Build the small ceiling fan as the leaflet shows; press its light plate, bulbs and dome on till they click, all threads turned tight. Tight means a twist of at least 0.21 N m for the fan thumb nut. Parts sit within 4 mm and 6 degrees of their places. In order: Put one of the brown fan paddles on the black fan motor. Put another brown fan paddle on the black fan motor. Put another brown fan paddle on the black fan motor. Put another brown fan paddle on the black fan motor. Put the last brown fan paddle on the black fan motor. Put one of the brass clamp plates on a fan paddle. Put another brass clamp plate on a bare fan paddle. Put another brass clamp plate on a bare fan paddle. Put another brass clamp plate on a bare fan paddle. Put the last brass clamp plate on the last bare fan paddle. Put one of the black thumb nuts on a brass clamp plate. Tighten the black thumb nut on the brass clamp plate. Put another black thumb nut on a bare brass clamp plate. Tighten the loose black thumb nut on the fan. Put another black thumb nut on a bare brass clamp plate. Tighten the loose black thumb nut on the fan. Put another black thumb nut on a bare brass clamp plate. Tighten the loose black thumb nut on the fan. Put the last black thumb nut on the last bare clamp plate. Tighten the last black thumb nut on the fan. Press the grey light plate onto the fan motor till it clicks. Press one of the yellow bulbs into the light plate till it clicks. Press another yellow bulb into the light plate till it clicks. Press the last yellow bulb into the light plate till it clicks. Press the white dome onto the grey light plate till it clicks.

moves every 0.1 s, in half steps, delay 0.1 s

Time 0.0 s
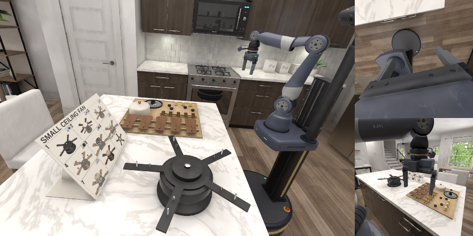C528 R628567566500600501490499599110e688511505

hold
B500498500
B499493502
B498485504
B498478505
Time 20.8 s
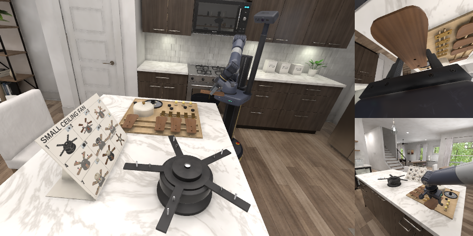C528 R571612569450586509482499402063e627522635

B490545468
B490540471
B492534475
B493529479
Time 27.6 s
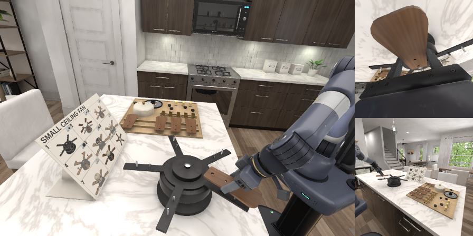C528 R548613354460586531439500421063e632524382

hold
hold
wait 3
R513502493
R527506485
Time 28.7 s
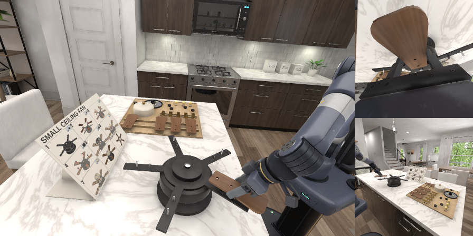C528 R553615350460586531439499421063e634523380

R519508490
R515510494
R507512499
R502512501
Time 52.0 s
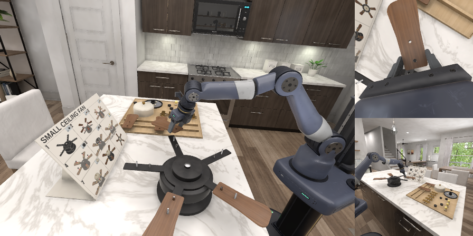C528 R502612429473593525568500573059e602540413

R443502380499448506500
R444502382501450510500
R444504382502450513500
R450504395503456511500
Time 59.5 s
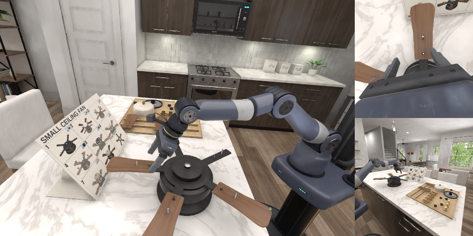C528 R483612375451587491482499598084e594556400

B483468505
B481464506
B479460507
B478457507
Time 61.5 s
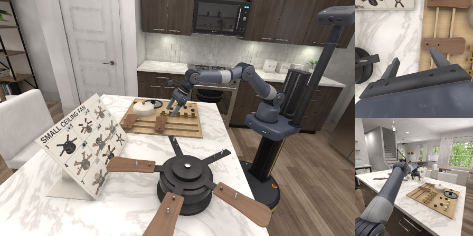C528 R496612478453587485469499595084e603556518

B466435511
B467437510
B467437510
B468439510
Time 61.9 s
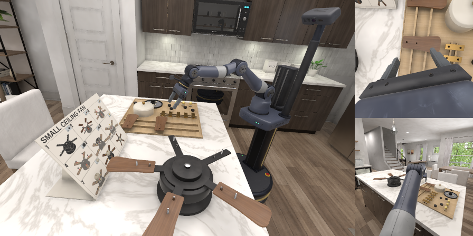C528 R497612504454587483465500594084e603556547

B469440510
B471443510
B471445510
B472448509
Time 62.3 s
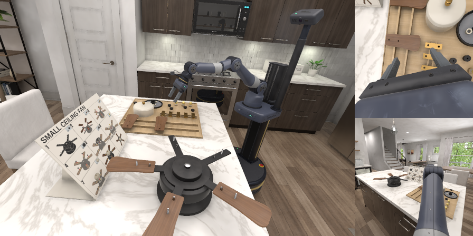C528 R497612527454587482463500593084e602556573

B474450508
B476453508
B477456508
B479460507
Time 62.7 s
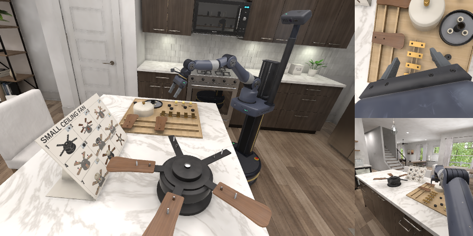C528 R497612547455587481460500592084e600556596

B481463506
B482467506
B484471505
B486474504
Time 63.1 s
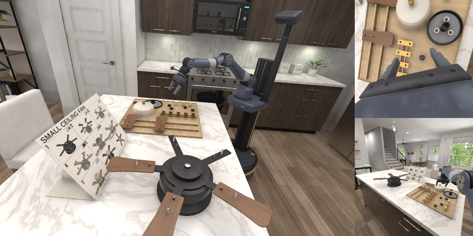C528 R497612562455587480458500591084e599556613

B489478503
B491482503
B493487503
B495491502
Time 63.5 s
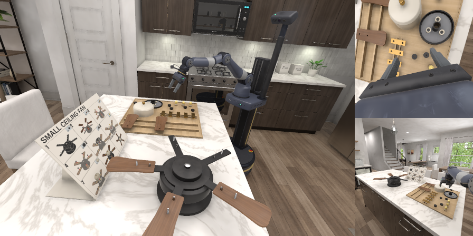C528 R496612571455587479457500590084e597556623

B497495501
B499497501
B501495503
B504490507
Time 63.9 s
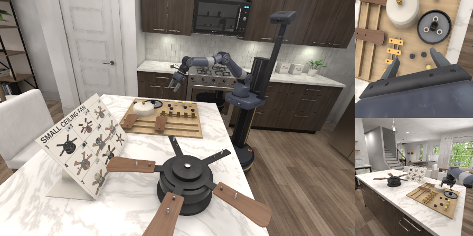C528 R496612573455587479457500590084e597556625

B506483512
B507476517
B508470521
B510465525
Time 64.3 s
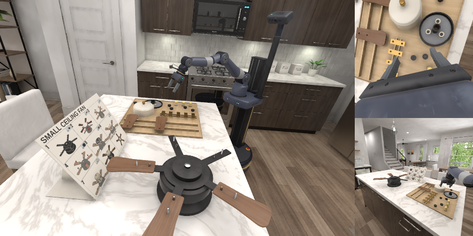C528 R494612571456587478454499589084e593556627

B512460529
B514455532
B516451535
B517447538
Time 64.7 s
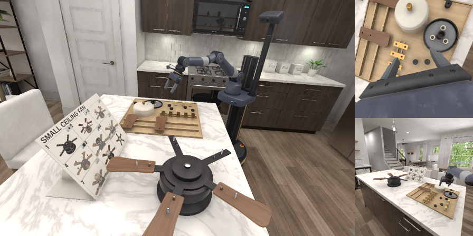C528 R489612566458587474446499584084e583556630

B518442542
B519439544
B520437545
B521434547
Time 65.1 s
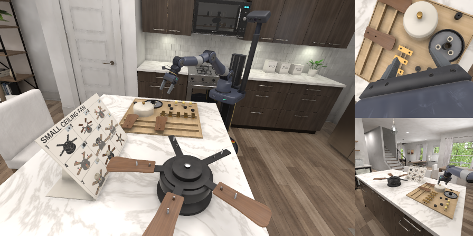C528 R482612558462587469437500577084e567556633

B522433548
B522432549
B522431550
B523430551
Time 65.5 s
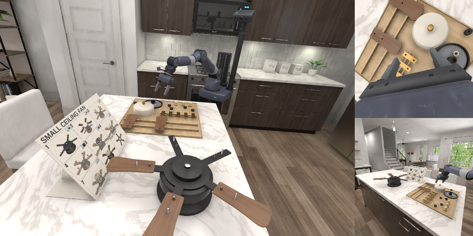C528 R475612548467587464426500567084e549556634

B523431550
B522432548
B521433548
B521435547
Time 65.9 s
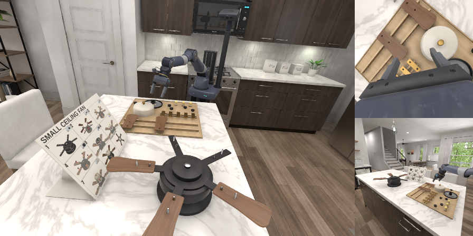C528 R470612535472587459417500555084e529556632

B520437545
B519441542
B518445540
B516449537
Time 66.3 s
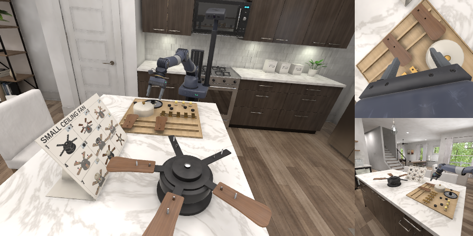C528 R466612524478587456410500543084e512556628

B514453534
B513457530
B512462527
B510468523
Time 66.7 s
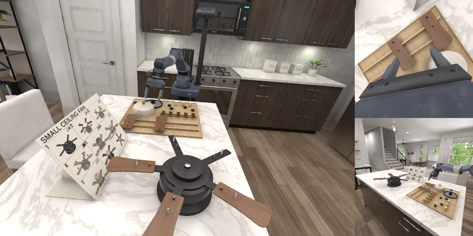C528 R465612515483587454406500534084e500556624

B507474519
B506480514
B504486510
B502492506
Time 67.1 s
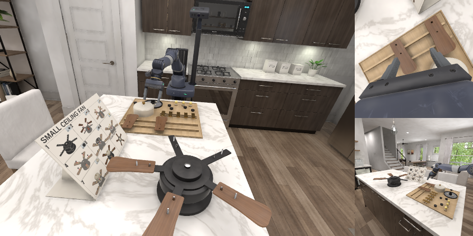C528 R465612510486587453404500528084e493556621

hold
hold
hold
hold
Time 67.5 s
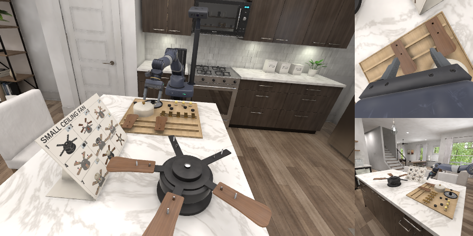C528 R465612509486587453404500527084e492556620

hold
R514520496500494500500
R530544487500488500500
R547574478500482500500
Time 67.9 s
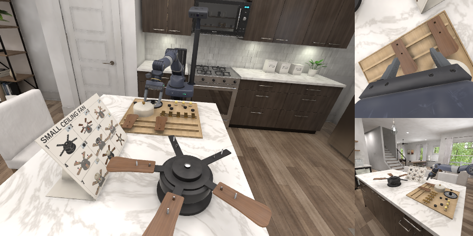C528 R467615509488587452403500524084e492557620

R556592474498478499500
R556592474498478499500
R547578478498482499500
R535558483498486499500
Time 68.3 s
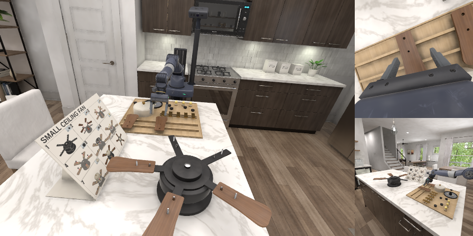C528 R478634502495587451400500509084e495566614

R521538491498490499500
R511516497
hold
hold
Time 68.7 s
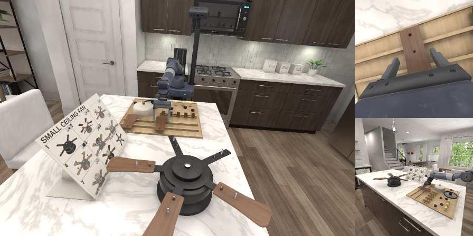C528 R482641500499587450400500503084e496573612

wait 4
R496504498
R495510493
R495512493
R496510495499500502500
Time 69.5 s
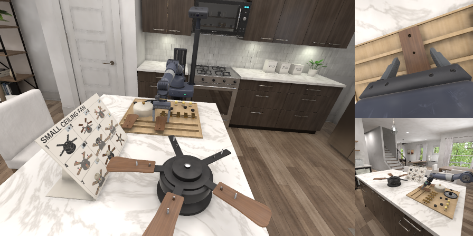C528 R482643499499587450400500503084e496575611

R497512501
R499516502
R499514502
R499510502
